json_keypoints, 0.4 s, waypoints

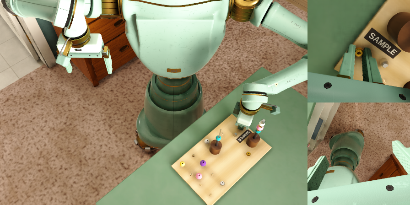R 407 -245 350, 0 0 -100, 0 -100 0, 110. L 400 261 21, 0 0 -100, 92 -38 0, 14. Camera 945 10 1020, -53 -7 -84, -6 100 -5
{"right": {"points": [407.1, -244.6, 470.2, 406.9, -179.6, 350.2, 407.0, -309.6, 350.2]}, "left": {"points": [399.5, 260.4, 141.0, 415.1, 254.5, 20.9, 384.0, 267.3, 21.0]}}

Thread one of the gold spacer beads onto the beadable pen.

{"right": {"points": [407.1, -244.6, 470.3, 406.9, -179.5, 350.3, 406.9, -309.5, 350.2]}, "left": {"points": [412.9, 245.5, 191.6, 422.7, 242.1, 71.6, 403.8, 249.9, 71.6]}}
